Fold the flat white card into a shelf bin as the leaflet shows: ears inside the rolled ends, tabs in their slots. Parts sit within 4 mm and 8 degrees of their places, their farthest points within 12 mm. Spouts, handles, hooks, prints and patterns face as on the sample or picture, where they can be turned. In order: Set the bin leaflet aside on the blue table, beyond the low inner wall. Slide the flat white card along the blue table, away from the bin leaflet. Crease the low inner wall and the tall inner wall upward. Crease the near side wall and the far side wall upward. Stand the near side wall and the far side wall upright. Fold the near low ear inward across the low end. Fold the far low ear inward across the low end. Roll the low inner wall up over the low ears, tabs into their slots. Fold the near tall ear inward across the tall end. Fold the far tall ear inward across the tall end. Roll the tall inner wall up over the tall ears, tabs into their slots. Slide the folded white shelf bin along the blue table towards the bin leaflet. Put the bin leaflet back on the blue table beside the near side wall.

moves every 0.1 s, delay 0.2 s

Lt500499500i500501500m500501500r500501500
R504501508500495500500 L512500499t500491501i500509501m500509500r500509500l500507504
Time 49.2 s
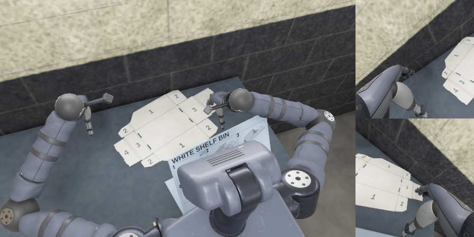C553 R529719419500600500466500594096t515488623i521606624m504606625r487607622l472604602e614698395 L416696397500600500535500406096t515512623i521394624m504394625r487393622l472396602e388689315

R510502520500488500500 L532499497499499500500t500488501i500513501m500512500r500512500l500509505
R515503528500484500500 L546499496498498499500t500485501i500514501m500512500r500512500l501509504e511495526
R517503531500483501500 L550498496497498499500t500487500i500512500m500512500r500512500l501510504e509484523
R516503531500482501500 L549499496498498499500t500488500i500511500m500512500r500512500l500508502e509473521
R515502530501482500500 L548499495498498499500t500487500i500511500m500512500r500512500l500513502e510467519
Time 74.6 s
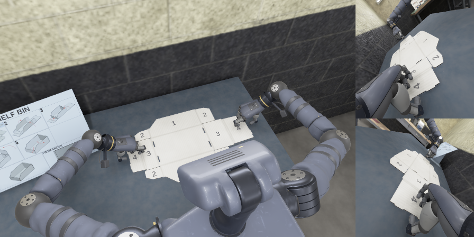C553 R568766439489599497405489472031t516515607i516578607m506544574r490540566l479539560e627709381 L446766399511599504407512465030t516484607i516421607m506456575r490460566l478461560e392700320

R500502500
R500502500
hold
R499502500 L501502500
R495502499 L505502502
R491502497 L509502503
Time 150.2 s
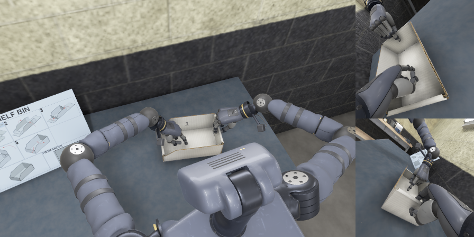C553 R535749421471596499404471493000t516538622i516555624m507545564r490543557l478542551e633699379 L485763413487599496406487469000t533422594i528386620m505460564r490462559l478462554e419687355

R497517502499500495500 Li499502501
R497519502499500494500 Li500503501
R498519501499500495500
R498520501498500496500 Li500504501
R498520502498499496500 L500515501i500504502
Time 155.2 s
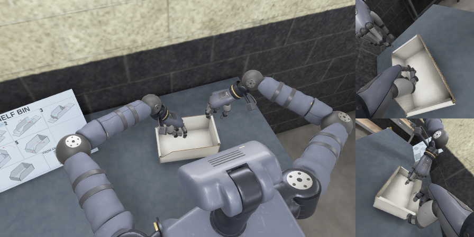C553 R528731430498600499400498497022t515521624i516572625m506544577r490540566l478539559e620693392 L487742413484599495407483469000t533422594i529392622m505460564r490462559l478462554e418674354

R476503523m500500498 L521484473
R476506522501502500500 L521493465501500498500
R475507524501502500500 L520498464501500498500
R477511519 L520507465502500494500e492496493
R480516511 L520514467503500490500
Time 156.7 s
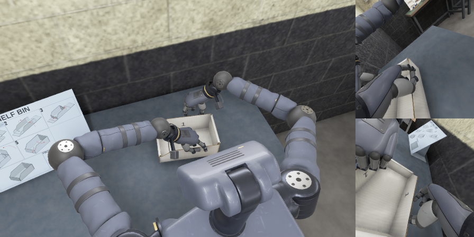C553 R510746439500600500400500501022t512521624i516572625m506544575r490540566l478539559e601700401 L504748396503600500405503468000t533422594i531390621m505460564r490462559l478462554e414678351

R500500496t504500500 L499500505i497500500
Li496499500
Rt505500501
Rt506500501 Li495499500
hold
R499501503t507501500 L499500506
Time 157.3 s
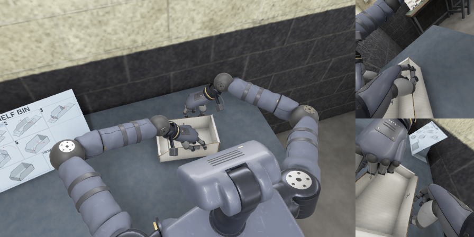C553 R510746438500600500400500501022t512521624i516572625m506544575r490540566l478539559e602700401 L504748398503600501405503468000t533422594i531390622m505460564r490462559l478462554e414679352

R498501508 L498500512500499500500i495499499e504499503
R497501518t507501500 L496500522
R496501527500501500500t508500500 L494500531i494499499
R494501531 L494500536
R494501531 L494500536
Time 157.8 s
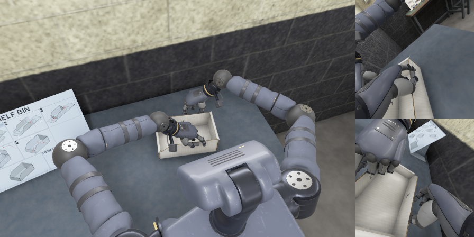C553 R509746445500600500400500501021t513522624i516572625m506544575r490540566l478539559e597700402 L503748405503600501405503469000t533422594i530391621m505460564r490462559l478462554e417681353

R495500525t508500501 L495499530i494500500
R497500517t509499501 L496499522
R498501508 L498499513i494500501
R499501502
R498500504t509500500 L499499499i494499500
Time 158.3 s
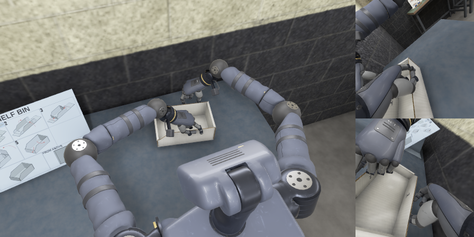C553 R507746457500600500400500501022t514521625i516572625m506544575r490540566l478539559e588699405 L501748417503600500405503469000t533422594i529391621m505460564r490462559l478462554e422686357

R498500509 L499499492e494490497
R498496513e489495503 L498496488i496498499
R500489514e490489503 L498490486i497498499
R506473510t495500500 L494479486i504500500
R515462503t493500500 L488470485i505501500
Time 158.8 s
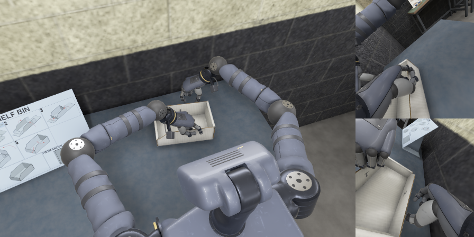C553 R507743462500600500400500502022t523521625i516572625m506544575r490540566l478539559e583697406 L501745413503600501405503468000t533422594i523389621m505460564r490462559l478462554e419681355

R524456496 L482464487
R531461488t497500500 L477465488i502500500
R535469481 L472470490
R537476477 L469474492
R526487482e531493489 L478483495
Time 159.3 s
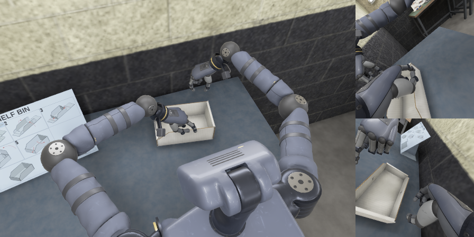C553 R520724459500600501400500502022t516521625i516572625m506544575r490540566l478539559e596690404 L491729406503600501405503468000t533422594i529390621m505460564r490462559l478462554e409673346

R511495492e513496495 L491493498
hold
hold
hold
hold
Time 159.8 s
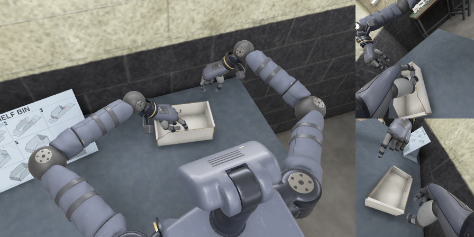C553 R527721454500600500400500502022t515521625i516572625m506544575r490540566l478539559e604689402 L485725405503600501405503468000t533422594i529390621m505460564r490462559l478462554e405672342

hold
R500499498
hold
hold
hold
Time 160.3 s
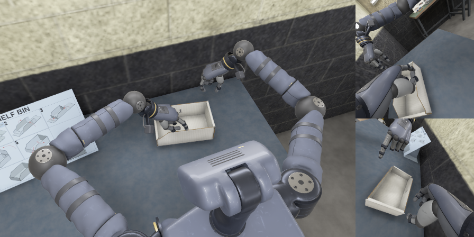C553 R527720454500600500400500502022t515521625i516572625m506544575r490540566l478539559e604689402 L485725405503600501405503468000t533422594i529390621m505460564r490462559l478462554e405672343

Lt500501501
Lt499511512i498501501m500502508r500501503
Lt495536528i496503502m500494534r500503521l502505508
Lt490562530i494505503m499469554r498481554l501499535
Lt486568517i494504502m498435548r497445558l497469552
Lt487555502m499441525r497430537l490438539
Lt491532496m500465505l492440513
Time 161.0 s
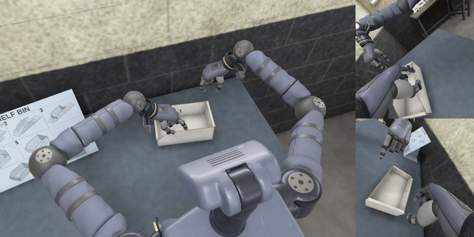C553 R527720454500600500400500502022t515521625i516572625m506544575r490540566l478539559e604689402 L485725405503600501405503468034t526468626i523393624m504444612r489458601l481466579e405672343

Lm500488499r500480498l498464496
Lt499506498m500496500r500493498l501484494
hold
hold
hold
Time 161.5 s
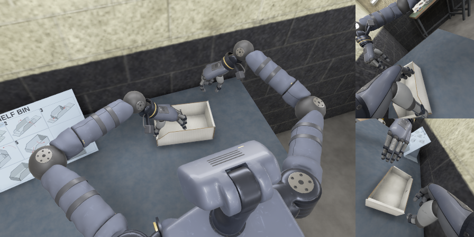C553 R527720454500600500400500502022t515521625i516572625m506544575r490540566l478539559e604689402 L485725405503600501405503468096t515512623i521394624m504394625r487394622l472397603e405672343

hold
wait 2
R511499501500503500500t499495500i499505501 L482490497500493500500t500490502i500508502m500504500r500505500l500503502e489491486
R523498502500507500500t499487500i499513501 L464481495500487501500t500482502i500516502m500512500r500512500l500509505e480485473
R528497502500508500500t500479500i500520500 L456476494500484501500i500515501m500512500r500512500e477484466
R528498501500508500500t500475499i500524499 L457477493500484501500t500488500i500510500m500512500r500512500l500509504e480487467
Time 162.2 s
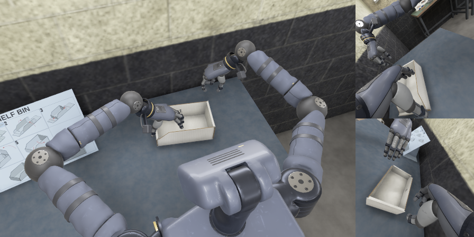C553 R531720455500600500400500507030t515516625i515578626m506544575r490540566l478539559e608688400 L478721404502600501409503459087t515503625i521403626m504399625r487399622l472400604e401669337

R528498503500508500500t500479498i500520498 L456478495500484501500t500490500i500509500m500512500r500512500l500509503e482489467
R528499504500508500500t500487498 L455480496499483501500t500488500i500510500m500512500r500512500l500509502e485491469
R527498503500508500500 L455481496499483501500t500488500i500509500m500512500r500512500l500513501e487493470
R527498503500508500500 L455481496499484500500t500491500i500510500m500512500r500512500l500512500e489493471
R528498503500508500500 L455482496499484500500t500498499i500502499m500502499r500506500l500507500
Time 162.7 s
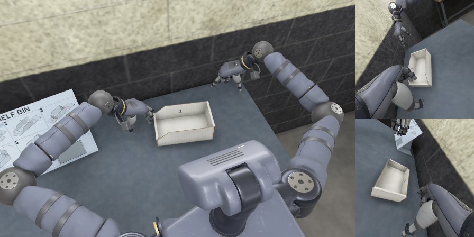C553 R546719456500600500402500521071t515488623i515605624m506544575r490540566l478539559e618688394 L454710401501600501426501433049t515484625i521421626m504419625r487419622l472416610e392664320

R528498503500509500500 L454483497499483501500t501485497i500509498m500504499r500504500l500504500
R527498503500509500500 L453485498499483501500t500500499i500503500m500501500
R525499503500507500500 L453486498499483501500t500490498i500508499m500505500
R516499502500504500500 L452488498499482501500t499506501i500499500m500502500e496496480
L452490498499482501500i500498500m500502500
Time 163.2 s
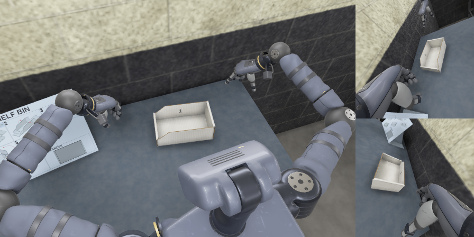C553 R560718458500600500407500536072t515488623i515605624m506544575r490540566l478539559e626687388 L430701400500600500449500414031t516474623i521430625m504426625r487427622l472425609e388663306

L452491499499483501500
L451493500499483501500
R500500500 L451494503499482501500
L452495505499482501500e500498498
L453495509499483500500e502495504
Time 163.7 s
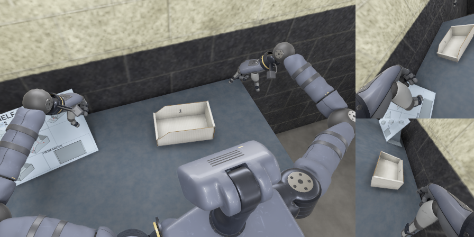C553 R562718458500600500407500537072t515488623i515605624m506544575r490540566l478539559e627687387 L404697399500600498480498402036t515479624i521428625m504428625r487427622l472425609e387663300

L453496512499484500500e503496509
L453497514500484501500e504495514
L453497515499484501500
L454497515499484501500
L454498515500484501500
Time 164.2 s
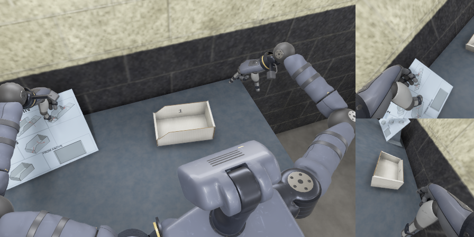C553 R562718458500600500407500537072t515488623i515605624m506544575r490540566l478539559e627687387 L378695405501600496510496401036t515479624i521428625m504428625r487427622l472425609e388660305

L453500514500483501500
L453501513499483500500
L456504512499484500500
L458506511500486500500
L471505507500490501500
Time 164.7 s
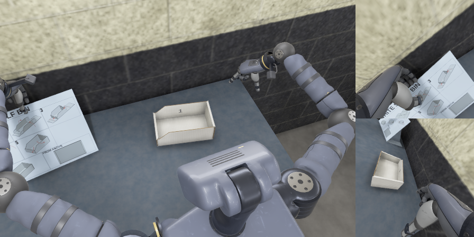C553 R562718458500600500407500537072t515488623i515605624m506544575r490540566l478539559e627687387 L354695412503600495540494408036t515479624i521428625m504428625r487427622l472425609e394660321

hold
L498500501
hold
hold
hold
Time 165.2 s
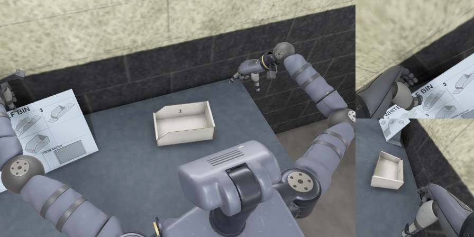C553 R562718458500600500407500537072t515488623i515605624m506544575r490540566l478539559e627687387 L346696414503600495548494412036t515479624i521428625m504428625r487427622l472425609e398662329

hold
R500500500
R500500501
hold
hold
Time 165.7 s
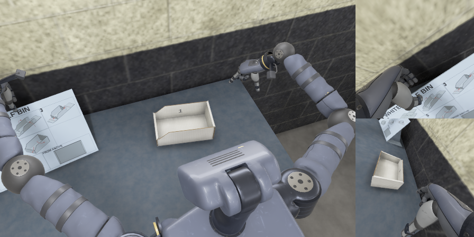C553 R562718458500600500407500537072t515488623i515605624m506544575r490540566l478539559e627687387 L346696414502600495548494412036t515479624i521428625m504428625r487427622l472425609e398662329

hold
R500500499
L501503499t500496500i500504500m500504500r500505500l501504500
L501515498499500499500
L501526497t500496500i500504500m500504500r500505500l500505500e492507492
L501528496499500499500t500497500i500504500m500504500r500505500l500505500e492506488
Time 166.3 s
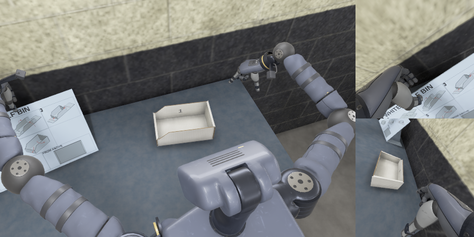C553 R562718458500600500407500537072t515488623i515605624m506544575r490540566l478539559e627687387 L346697414503600495547494412032t515477624i521430625m504430625r487429622l472427609e397663328

L502522495t500497500i500504500m500504500r500505500l500505500
L502514496t500497500i500504500m500504500r500505500l500506500
L501508498t500497500i500504500m500504500r500505500l500505500
Lt500496500i500504500m500504500r500505500l500506500
Lt500496500i500504500m500504500r500505500l500506500
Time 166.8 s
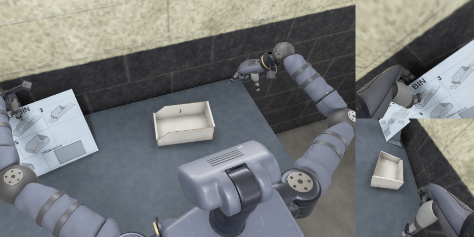C553 R562718458500600500407500537072t515488623i515605624m506544575r490540566l478539559e627687387 L347709412504600494547493412021t515472624i521436625m504436625r487437622l472435610e394665323

Lt500496500i500504500m500505500r500505500l500506500
Lt500496500i500504500m500505500r500505500l500506500
Lt500496500i500504500m500505500r500505500l500501499
Lt500496500i500504500m500505500r500505500
Lt500501500i500505500m500505500
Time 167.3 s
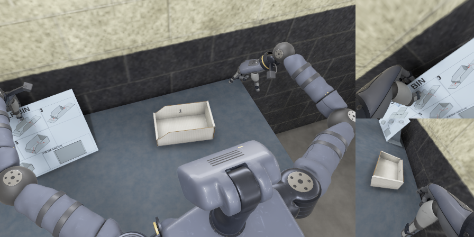C553 R562718458500600500407500537072t515488623i515605624m506544575r490540566l478539559e627687387 L347709412504600494547493412009t515467624i521442625m504443625r487445622l472443610e394666324

Li500505500m500504500r500501500l501500500
Lt500497500i500501500m500500499r501502499
Lt501485496i500505498m500502499r501503499
Lt502475491i500510495m500504497r501504498l500501500
Lt503472488i499513494m501507497r501505498
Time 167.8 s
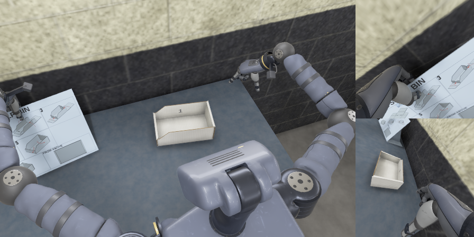C553 R562718458500600500407500537072t515488623i515605624m506544575r490540566l478539559e627687387 L347709412504600494547492412003t515466625i521447625m504448625r487448622l473442609e394666324

Lt503474488i499512494m501506496l500502499
Lt503474488i499513494m501508496
L501498499
L503492495t503474489r500506497l501501500
L506484490
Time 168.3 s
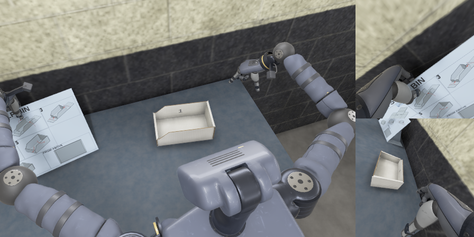C553 R562718458500600500407500537072t515488623i515605624m506544575r490540566l478539559e627687387 L347709412504600493547492412000t516462624i522449624m505449624r488448622l472443609e394665323

L509476482499499500500
L513474474
L516480465499499499500
L519488458498500499500
L521493456498500499500t502474488m499506497r501502500l499500500e490500451
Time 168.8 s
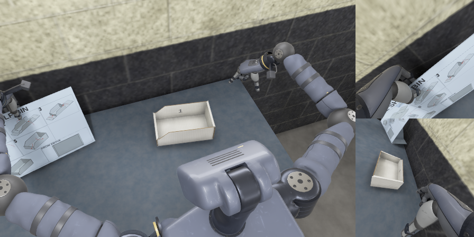C553 R562719458500600500407500537072t515488623i515605624m506544575r490540566l478539559e627687387 L352700403504600492548491413000t516462624i523449624m505450624r487451621l473444609e389661309

L524494457498500499500
L527494459
L529494460498499498500
L532495462
L535497465497500499500
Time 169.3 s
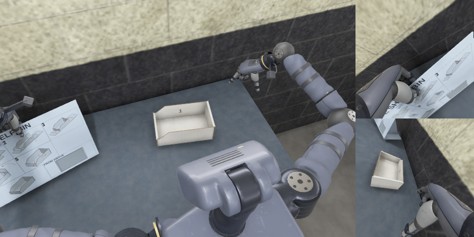C553 R562718458500600500407500537072t515488623i515605624m506544575r490540566l478539559e627687387 L365697380505599490548489413000t516462624i523449625m503450624r488451621l472444609e385664285

L538499468497501499500
L540499472497500498500
L542499475
L543498477498500498500
L544499478497501498500
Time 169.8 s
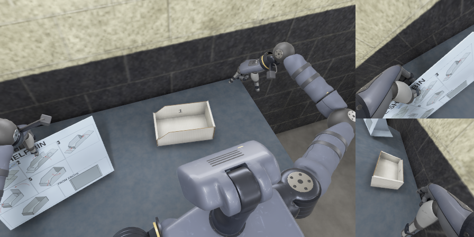C553 R562718458500600500407500537072t515488623i515605624m506544575r490540566l478539559e627687387 L384696363507599486549485414000t516462624i523449625m503450624r488452621l472444609e385671272

L546499481
L547499484498500499500
L548499486498500498500e501490504
L549499490498500498500e501483509
L549499493498500499500
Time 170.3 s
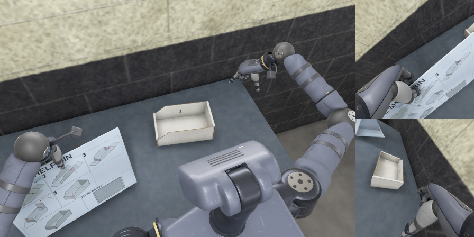C553 R562718458500600500407500537072t515488623i515605624m506544575r490540566l478539559e627687387 L408696353509598484548482414000t516462624i523449625m503450624r488452621l472444609e386671270

L549499497498500499500
L549499501
L550499504499500499500t501474488i497514494
L550499504e511462534
L550499504499500499500e515460535
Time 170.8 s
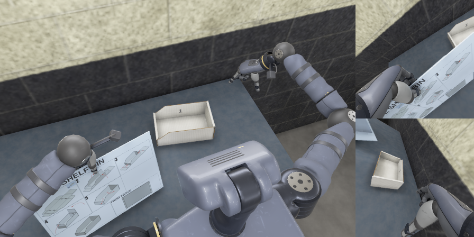C553 R562718458500600500407500537072t515488623i515605624m506544575r490540566l478539559e627687387 L434696351510598482548479415000t516462624i523449625m503450624r488452621l472444609e387658282

L549499504e519461538
L549499505e523463540
L549500505t501472487i495513493m501506497r500503499e528465540
L549499506e533467540
L549498506500500499500e537469539
